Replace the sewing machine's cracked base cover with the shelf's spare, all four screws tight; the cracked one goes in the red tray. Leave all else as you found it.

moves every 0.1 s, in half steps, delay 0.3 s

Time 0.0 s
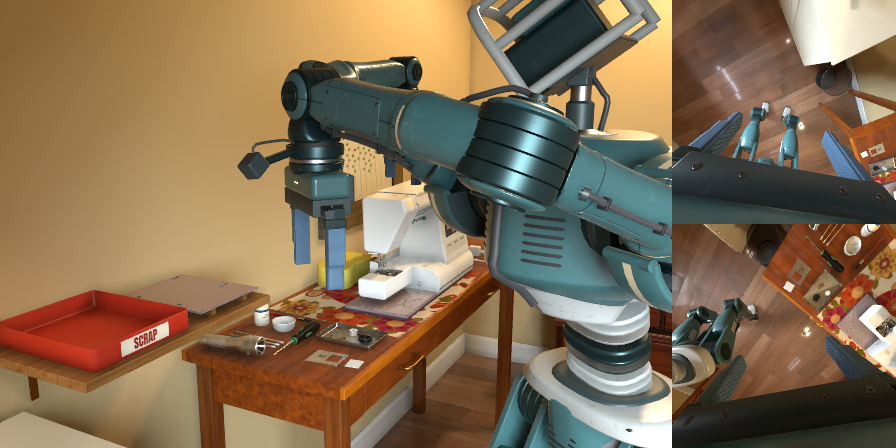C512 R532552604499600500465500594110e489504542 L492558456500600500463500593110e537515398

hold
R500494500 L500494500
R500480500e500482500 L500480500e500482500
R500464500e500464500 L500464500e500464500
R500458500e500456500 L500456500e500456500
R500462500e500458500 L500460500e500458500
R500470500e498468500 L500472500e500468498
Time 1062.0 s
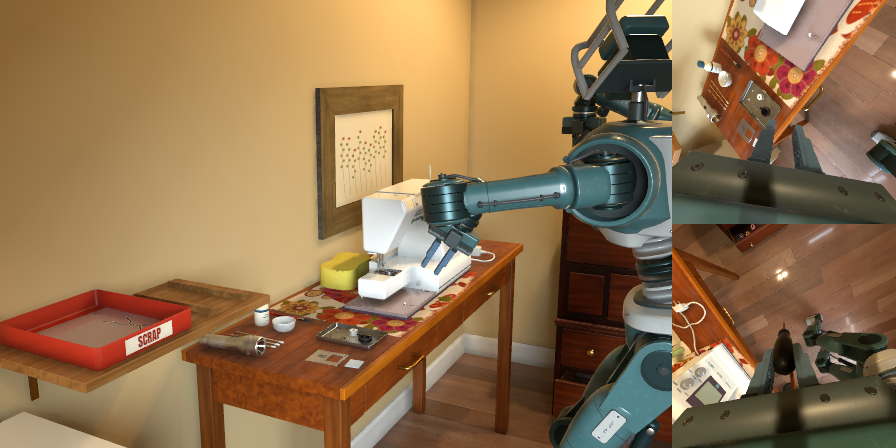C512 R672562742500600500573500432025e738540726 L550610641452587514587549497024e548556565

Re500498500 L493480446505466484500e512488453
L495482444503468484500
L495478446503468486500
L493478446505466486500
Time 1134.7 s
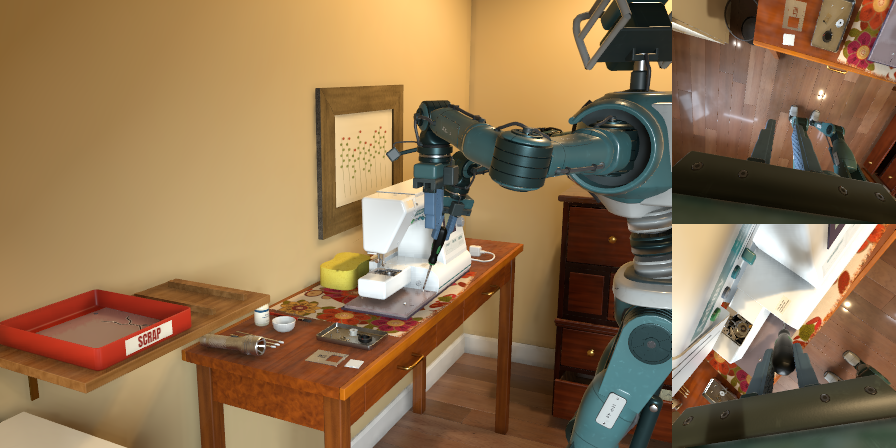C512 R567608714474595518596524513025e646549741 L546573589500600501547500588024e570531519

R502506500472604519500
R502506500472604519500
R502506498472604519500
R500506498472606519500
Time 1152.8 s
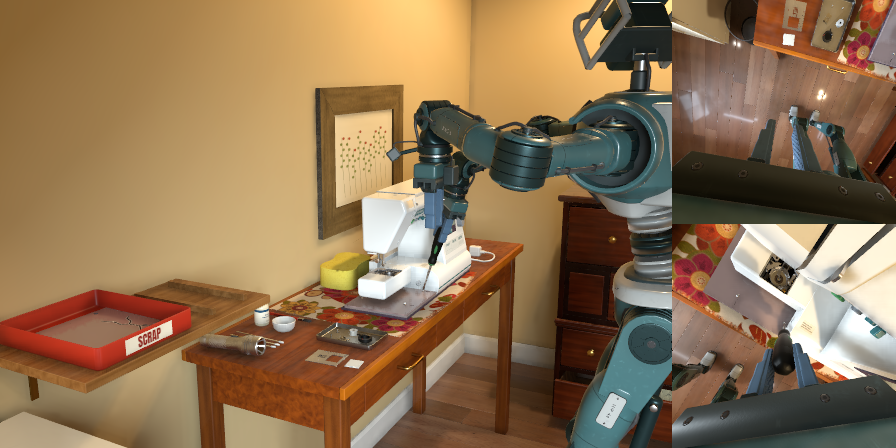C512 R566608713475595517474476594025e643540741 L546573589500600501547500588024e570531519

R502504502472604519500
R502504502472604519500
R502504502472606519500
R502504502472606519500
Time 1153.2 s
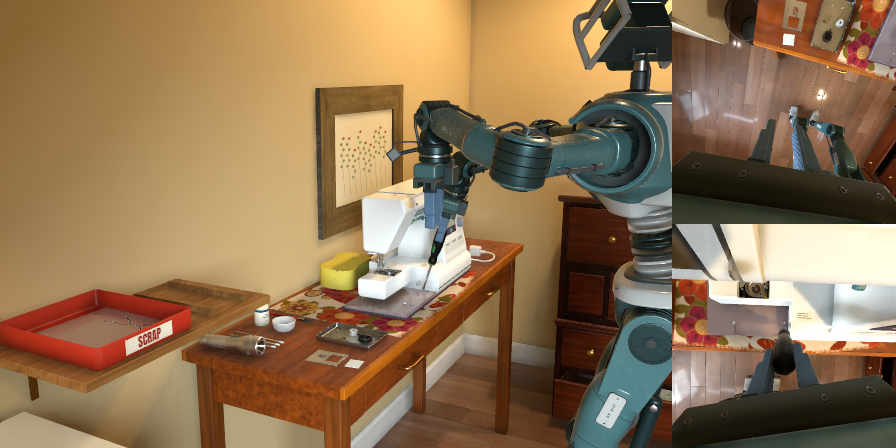C512 R567608713474595517534492594025e644543741 L546573589500600501547500588024e570531519

R502504500472604519500e504518498
R502506500472604519500
R502506500472604519500
R502504500472604519500
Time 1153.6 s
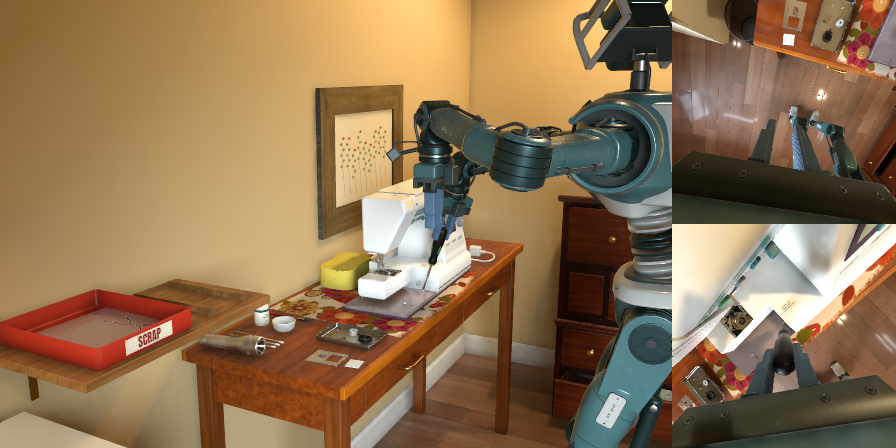C512 R567608714474595518592519533025e646548741 L546573589500600501547500588024e570531519

R502504500472604519500
R502504500472604519500
R502506498472604519500
R500506498472604519500
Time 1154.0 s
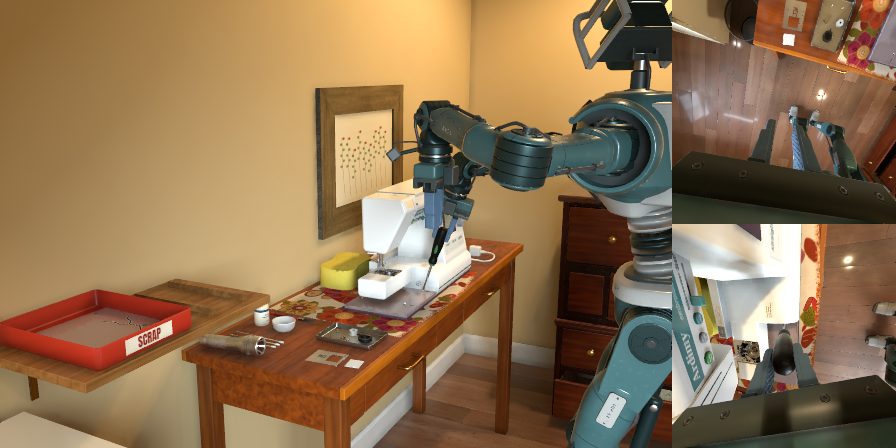C512 R567608714474595518584531455025e647554740 L546573589500600501547500588024e570531519

R500506498472604519500
R500504498472604519500
R500504498472604519500
R500504498472604519500
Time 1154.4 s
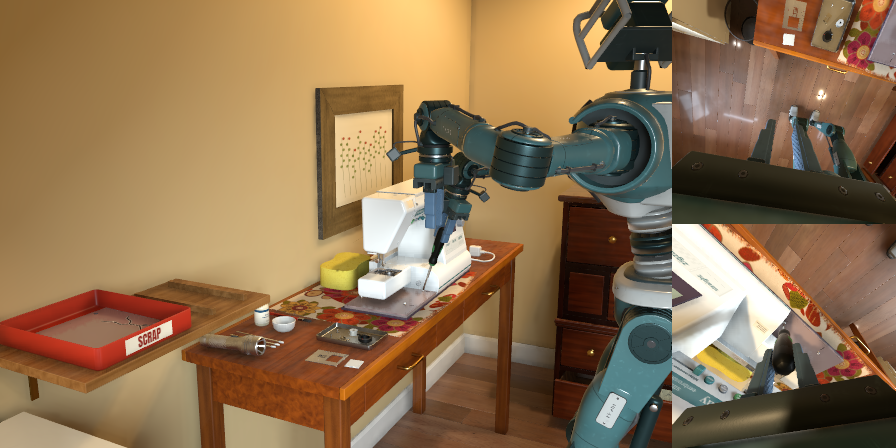C512 R567608713474595518522524405025e648559738 L546573589500600501547500588024e570531519

R500504498472604519500
R500504500472602519500
R500504500472602519500
R498504498472604519500
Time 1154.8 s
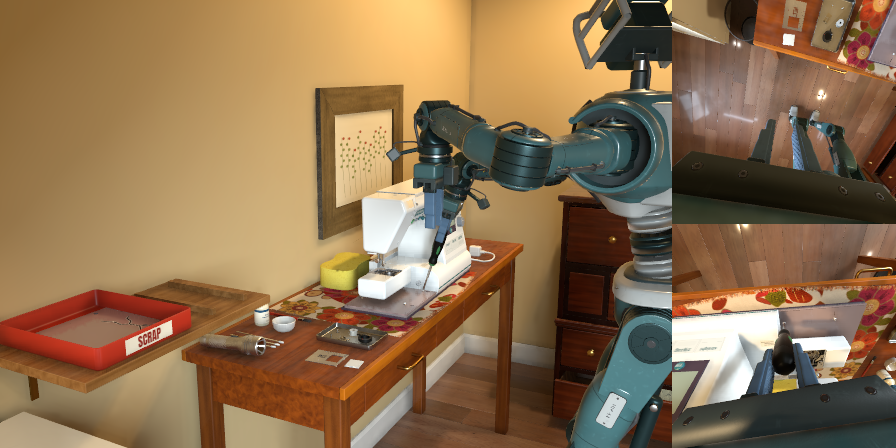C512 R567609713474595518446501416025e648566736 L546573589500600501547500588024e570531519

R498504498471604517500
R498504500471604517500
R500506500472604519500
R500506500472602519500
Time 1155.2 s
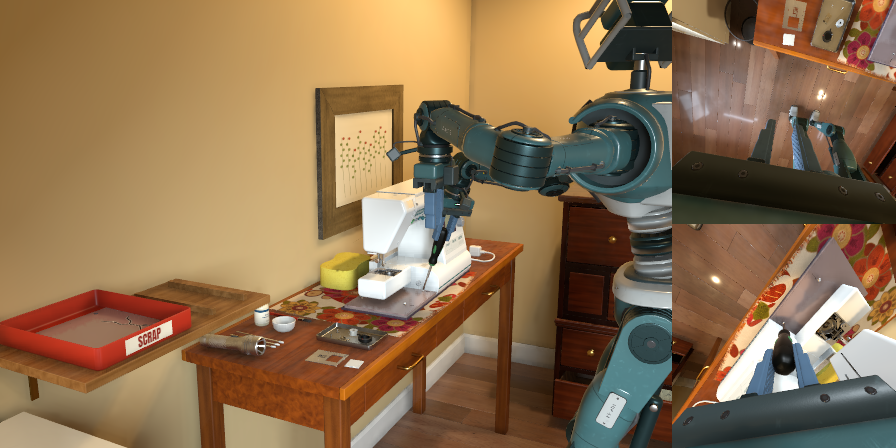C512 R567608713474595518405478479025e648573731 L546573589500600501547500588024e570531519

R500504500473596516500
R500500500483560510500
R500498500494514501500
R500496500507460491500
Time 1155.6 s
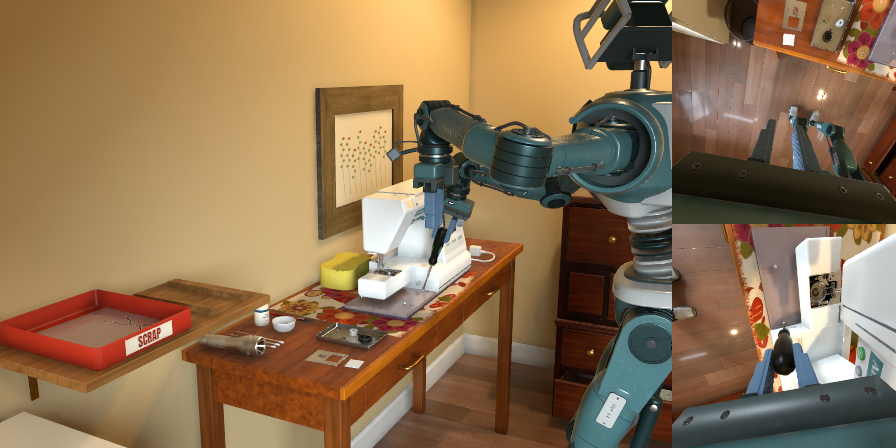C512 R567608713474595518417468546025e649579727 L546573589500600501547500588024e570531519

R502498500521418484500
R502498500524400482500
R502500500526398482500
R502500500526398482500
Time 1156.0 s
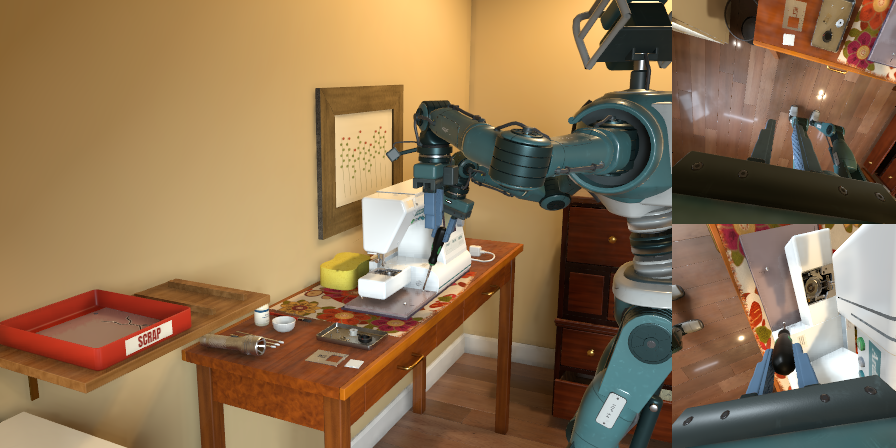C512 R567608713474595517411470533025e648578728 L546573589500600501547500588024e570531519

R502500500526396482500
R502498500526396482500
R502498500526398482500
R500498502524398482500
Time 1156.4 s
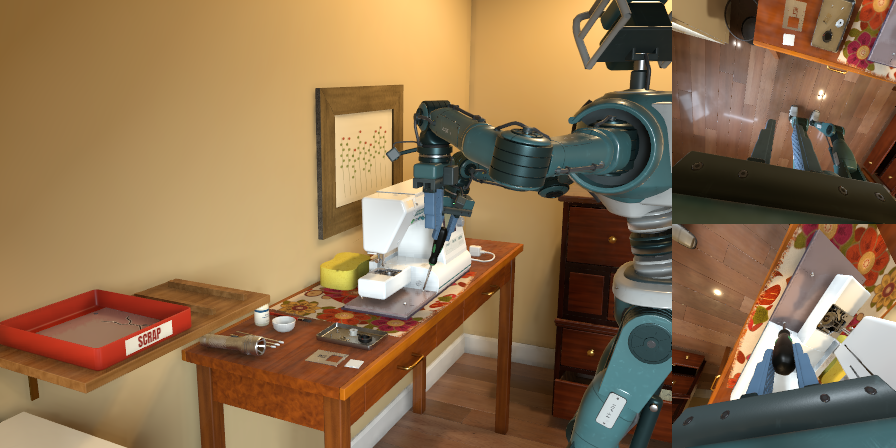C512 R567608713475595517412485455025e648570733 L546573589500600501547500588024e570531519

R500500502524396482500
R500500502527398484500
R500500502527398484500
R498498502528396481500
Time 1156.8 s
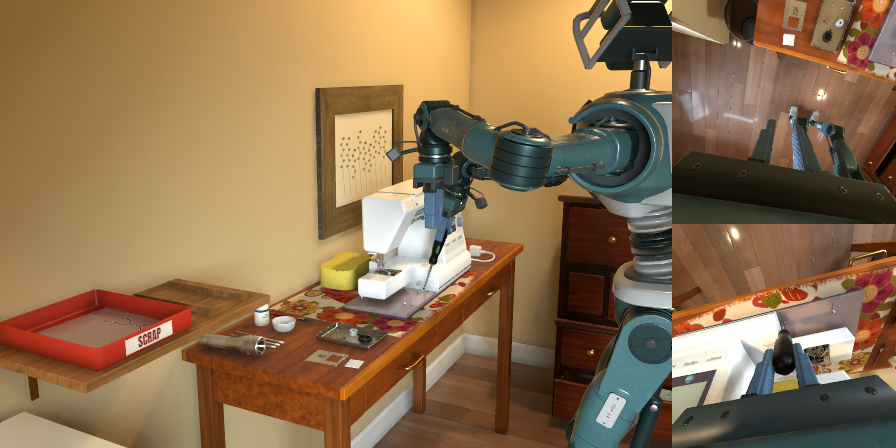C512 R567608713475595517469508405025e648563737 L546573589500600501547500588024e570531519

R498498502528396481500
R500500502526398482500
R500500500526398482500
R500498500526398482500
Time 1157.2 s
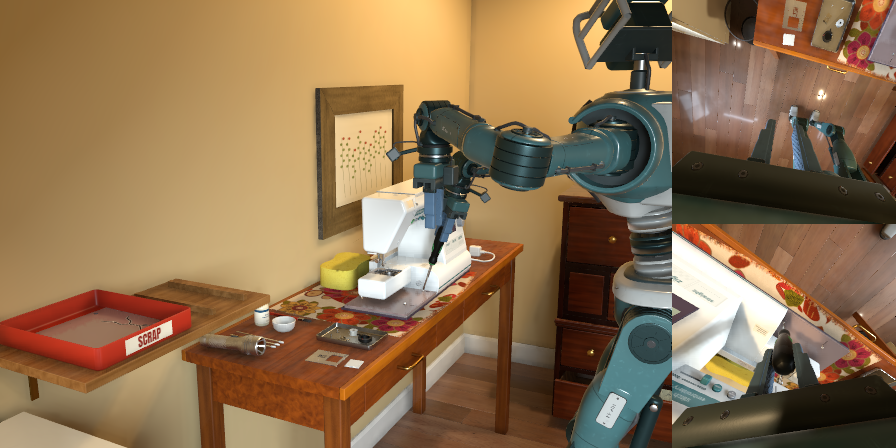C512 R567608713475595517545527415025e647557739 L546573589500600501547500588024e570531519

R498498500526396482500
R498498500526396482500
R498500500526398482500
R498500500526398482500
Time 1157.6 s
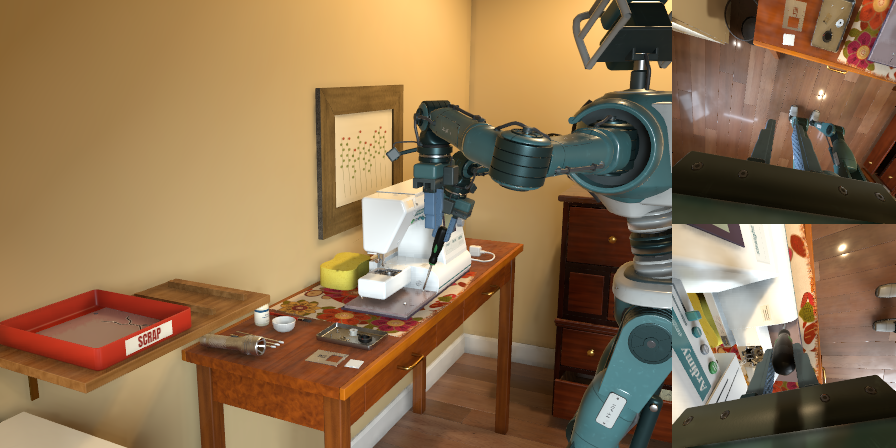C512 R567608714474595517593529478025e646552741 L546573589500600501547500588024e570531519

R498500500526398482500
R500500500526396482500
R500498498526396482500
R500498498528398481500
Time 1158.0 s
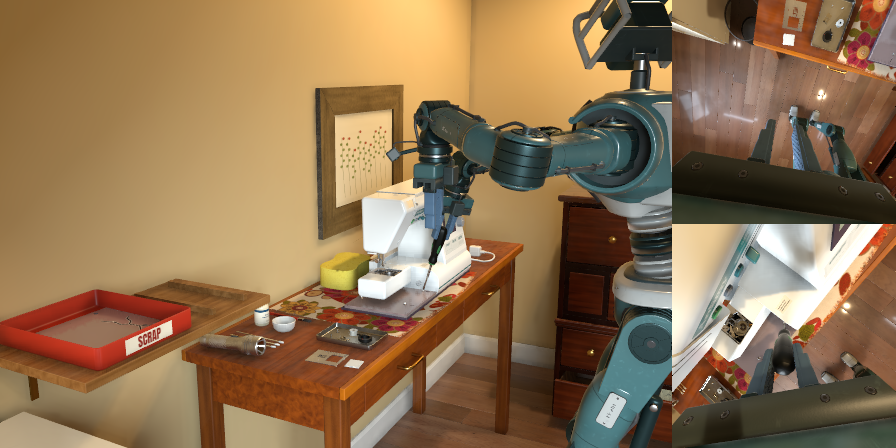C512 R567608714474595517583513554025e645547741 L546573589500600501547500588024e570531519

R498500498528398481500
R498500498526396482500
R500500498524404482500
R500502500517440488500
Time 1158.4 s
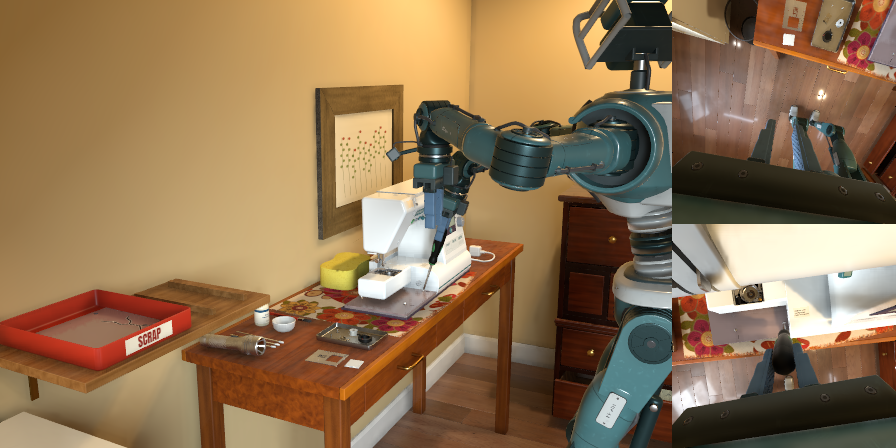C512 R567608713474595517521488597025e644542741 L546573589500600501547500588024e570531519

R498506500
hold
R500504502
hold
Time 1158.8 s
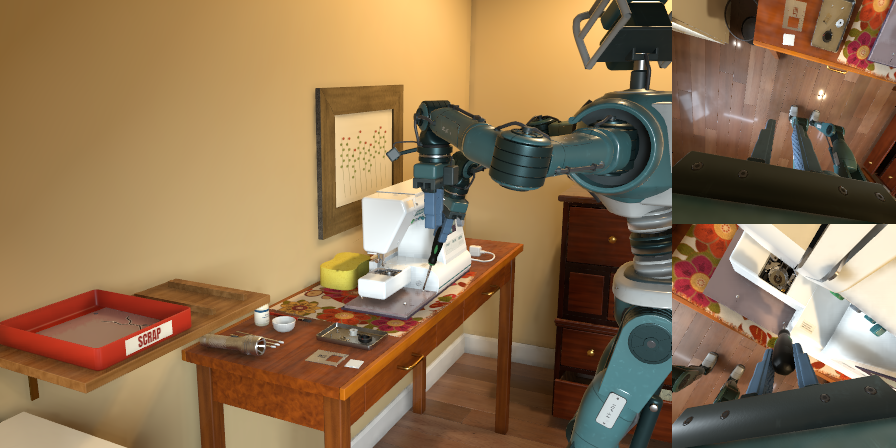C512 R566608713475595517475476594025e643540741 L546573589500600501547500588024e570531519

hold
R500504502489544509500
R502504502477586516500
R502504502474602518500
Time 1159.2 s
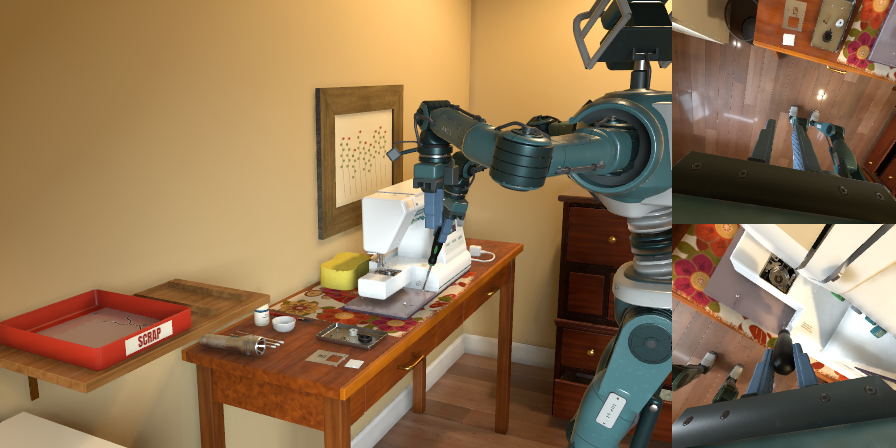C512 R566608713475595517475476594025e643540741 L546573589500600501547500588024e570531519

R502504502472604519500
R502504502472606519500
R502504502472606519500
R502504502472604519500
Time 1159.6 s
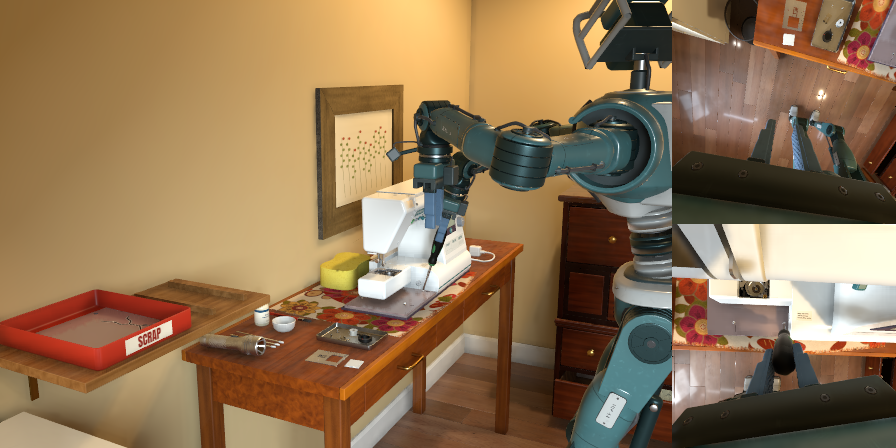C512 R567608713474595518534492594025e644543741 L546573589500600501547500588024e570531519

R502504502472604519500e506518499
R502504500472604519500
R502506500472604519500
R502506500472604519500
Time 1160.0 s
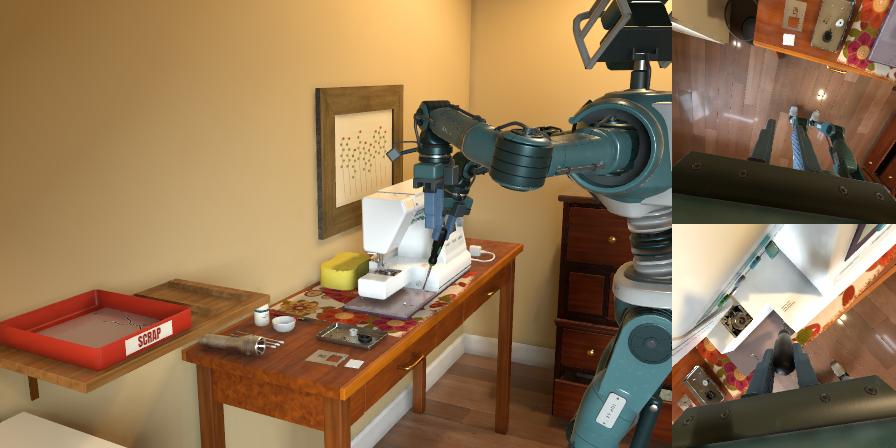C512 R567608714474595518592519533025e646548741 L546573589500600501547500588024e570531519

R502504500472606519500
R500504498472606519500
R500504498472604519500
R502504498472604519500
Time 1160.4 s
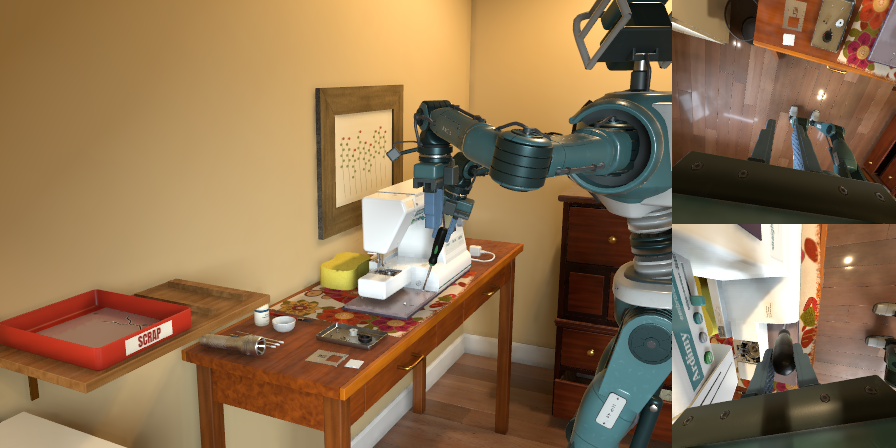C512 R567608714474595518584531455025e647554740 L546573589500600501547500588024e570531519

R502504498472604519500
R500504498472604519500
R500504498472604519500
R500504498472602519500
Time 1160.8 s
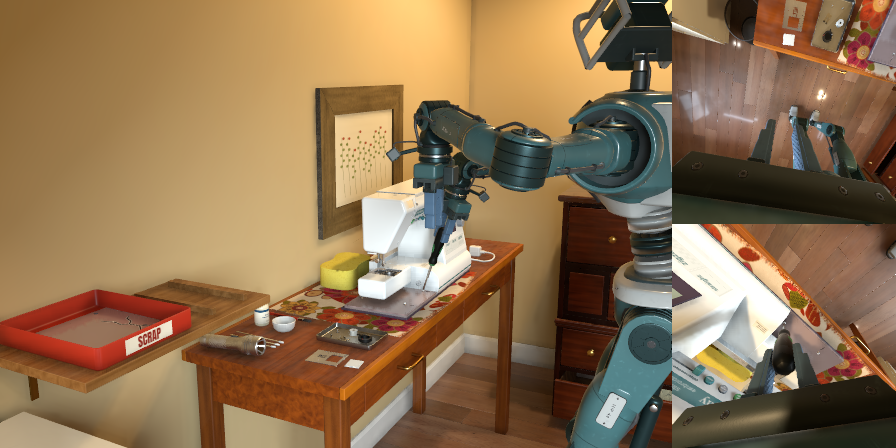C512 R567609713474595518522524405025e648560738 L546573589500600501547500588024e570531519

R500504500472602519500
R500504500472604519500
R500504498472604519500
R498504498472604519500
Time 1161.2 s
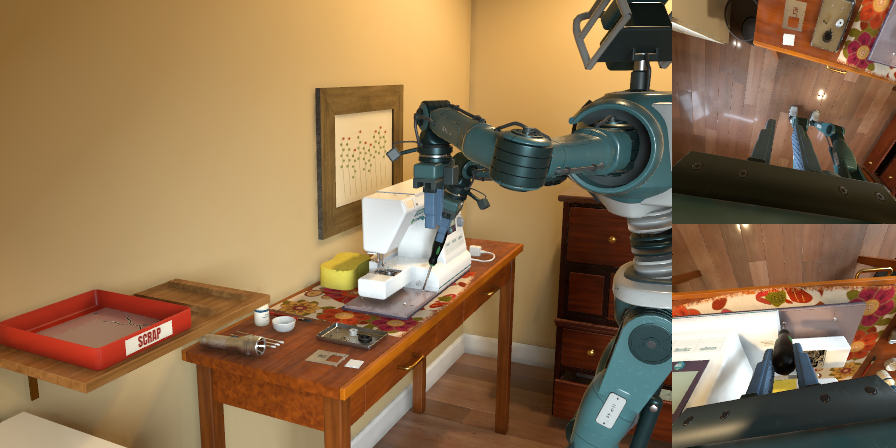C512 R567609713474595518447502415025e648566736 L546573589500600501547500588024e570531519

R498504500471604517500
R498504500471604517500
R500504500472602519500e502526482
R500504500472602519500e501514492
